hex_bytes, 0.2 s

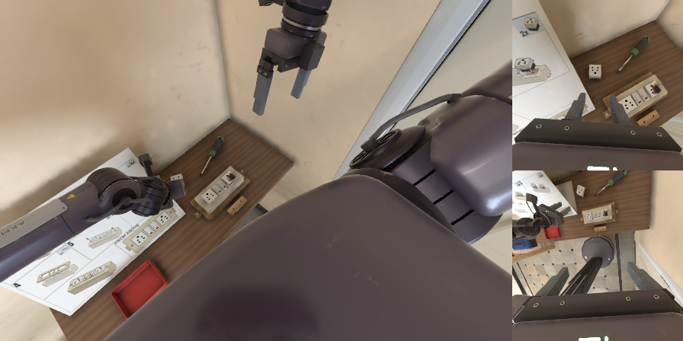R 46 301 350, -19 96 -19, 68 26 68, 110. L -260 611 305, -14 85 51, 96 0 27, 44. Base. Head -43 58. Camera 773, 0 85 52, 100 0 0

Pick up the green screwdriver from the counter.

80080680080080080000080080080080080080099287A8F7689800800
